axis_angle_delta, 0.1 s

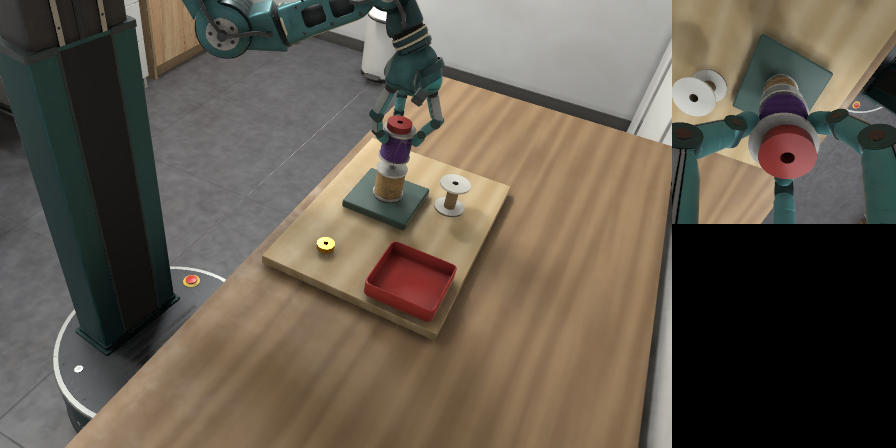R 473 224 980, -4 -1 -100, -100 -7 4, 46, tips 0 -33 152, 27 16 153, -26 15 152. Base. Camera 845 -594 1520, -38 65 -65, 82 57 9

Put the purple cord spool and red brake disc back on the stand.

position: 0.0 0.0 -0.4; gripper: 3.1; thumb: 0.0 0.5 -0.1; index: -2.0 -0.6 -0.8; middle: 1.8 -0.3 -0.6
base: 0.0 0.0 0.0
